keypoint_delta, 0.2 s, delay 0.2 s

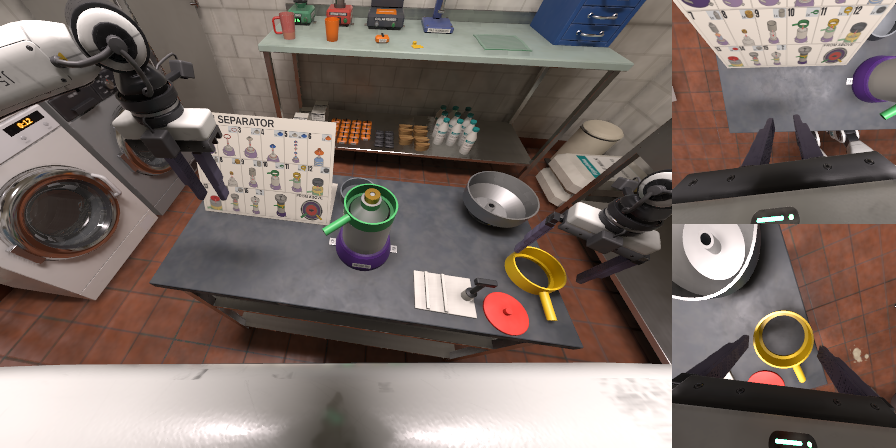R 534 510 249, 0 100 0, 80 0 -60, 128. L -258 341 324, 0 100 1, 100 0 -3, 35. Base. Camera 589, 0 81 58, 100 0 0

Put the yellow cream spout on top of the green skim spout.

R499533501 B500500500
